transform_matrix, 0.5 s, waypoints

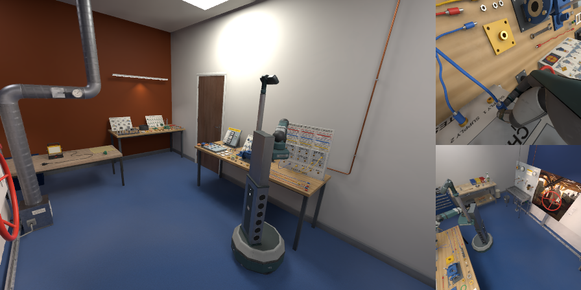R 507 505 968, 62 -19 -77, -41 75 -52, 2, tips 16 35 124, 16 59 125, 6 45 62. Base. Camera -883 -1441 1711, 24 93 -28, 97 -23 5
matrix: -0.670 -0.414 0.616 0.507 -0.635 0.749 -0.188 0.505 -0.384 -0.517 -0.765 0.968; gripper: 0.002; thumb: 0.016 0.035 0.124; index: 0.016 0.059 0.125; middle: 0.006 0.045 0.062
base: 0.000 0.000 0.000

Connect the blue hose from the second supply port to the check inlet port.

matrix: -0.671 -0.413 0.616 0.515 -0.634 0.751 -0.187 0.506 -0.386 -0.516 -0.765 0.968; gripper: 0.000; thumb: 0.019 0.063 0.112; index: 0.022 0.032 0.112
base: 0.000 0.000 0.001
